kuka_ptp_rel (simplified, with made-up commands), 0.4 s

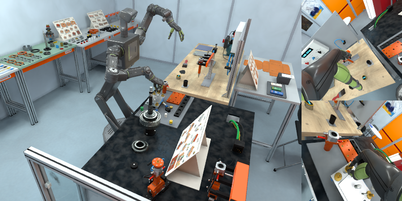R joints 79 63 -95 130 47 -51 48, 416 -160 957, 5 3 -100, 85 53 6, 0, tips 16 37 124, 16 57 126, 7 45 62, -10 43 55, -22 42 51. L joints -9 136 41 115 114 -66 52, 408 214 1281, 0 0 -100, -100 0 0, 96, tips 15 12 123, 21 -106 124, 4 -106 125, -13 -107 122, -28 -104 102. Torso joints 468. Base. Camera 938 -1598 1834, -32 78 -54, 92 40 3

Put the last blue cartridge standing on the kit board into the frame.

R: PTP_REL {A1 -2.77, A2 -0.61, A3 -0.62, A4 -0.95, A5 -3.73, A6 1.30, A7 1.31}
R: GRIP(0.5)
